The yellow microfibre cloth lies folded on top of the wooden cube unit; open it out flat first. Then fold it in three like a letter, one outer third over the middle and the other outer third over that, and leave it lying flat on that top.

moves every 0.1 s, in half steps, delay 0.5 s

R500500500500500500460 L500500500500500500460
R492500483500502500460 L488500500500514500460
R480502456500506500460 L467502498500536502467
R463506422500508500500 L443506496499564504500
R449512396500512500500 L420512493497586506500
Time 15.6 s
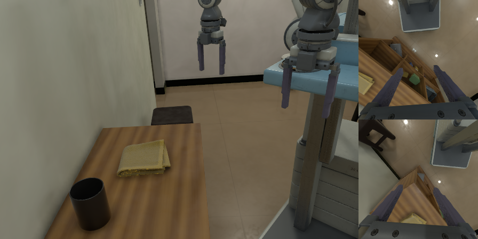C527 R524583503500600500574500432080e572467480 L567575397500600500574500432080e628471404

R441516381498512500500 L408518490497602508500
R439522375498512500476 L400524490495610509500
R437526375498512500500 L400530490493614509500
R439532377498510500500 L398536490491614509500
R437536379498510500500 L398540490489614510500
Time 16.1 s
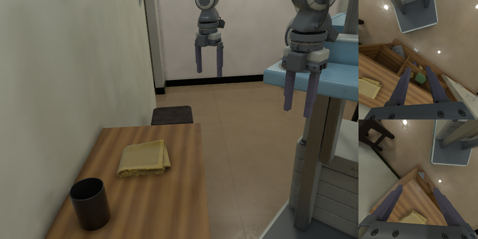C527 R521583495500600501572500430077e570467478 L561576397499600500557501418038e625472404

R438540383498508502500 L398544490487614510500
R436544388498508502500 L400546490487614510500
R439546391 L399550488485614510500
R439548395498504500500 L401552487483614510500
R440550399500504500500 L401556487481614511500
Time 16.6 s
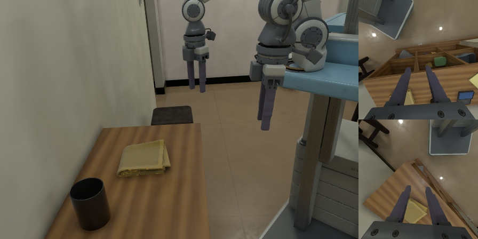C527 R508588470501600501566500425038e560471471 L541581395493600499483498401038e611481403

R438552403 L401558487479614511500
R439556407 L401560487477612511500
R439562411 L401566485475612511500
R440570415498498500500 L403574485473612512500
R445572425 L409580486473604512500
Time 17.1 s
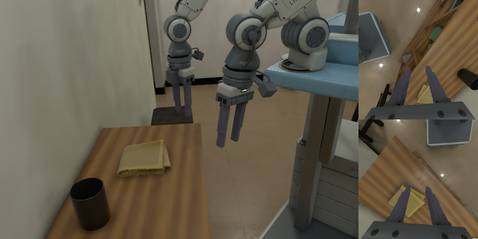C527 R495597447500600500562500422038e546479460 L520591393485599498418487444038e596494401

R453568436498496500500 L419576487475592511500
R468550456 L442556492481566509500
R480530474 L467532494487538506500
hold
L496502501498504502500
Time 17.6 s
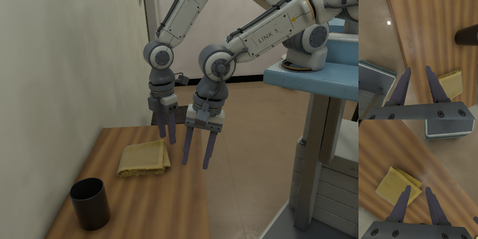C527 R484608431500600501561500421038e533493448 L502603390477597497403478514038e584514399

hold
hold
R500520500505500505500
R498538498507500507500
R500550498509500507500
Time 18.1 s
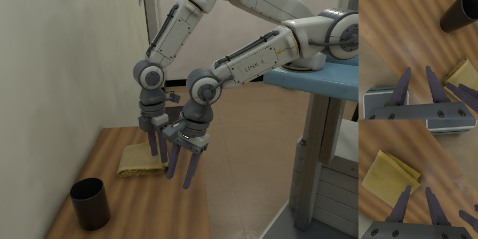C527 R477618422501600500563500422038e527504443 L491614388471596496421478557038e579532399

R498546498
R500536500
R500526500
R500516500
hold
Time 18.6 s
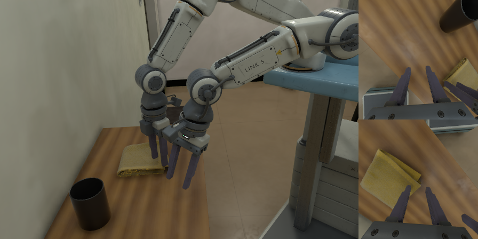C527 R477622421498600502563503422038e526505442 L491614388471596497421478557038e579532399

hold
hold
R499500504500500500493
R495500509
R493500511500500500493
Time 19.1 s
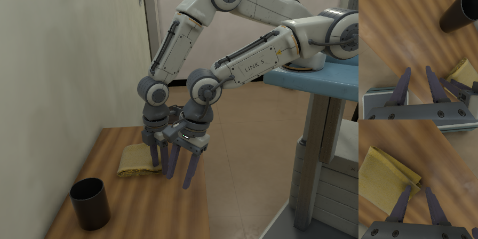C527 R477628421497600504563505422038e524510439 L491614388471596497421478557038e579532399

R493500511
R493500509500500500493
R493498509
R493498507500500500493
R493498507
R497498505500500500497
